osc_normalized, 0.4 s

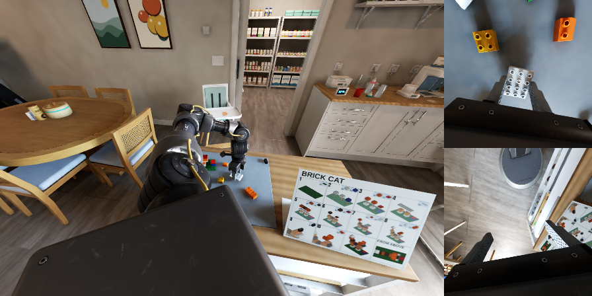R 365 -130 369, 0 0 -100, 0 100 0, 110. L 380 567 38, 0 0 -100, 83 56 0, 47. Base. Head 67 39. Camera 84 79 691, 30 72 -63, 92 -39 0

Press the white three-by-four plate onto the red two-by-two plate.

[0.000, 0.000, 0.000, 0.000, 0.000, 0.000, -1.00, -0.218, 0.288, 0.220, 0.000, -0.004, -0.443, 0.33, 0.000, 0.000, 0.000, 0.000, 0.000]
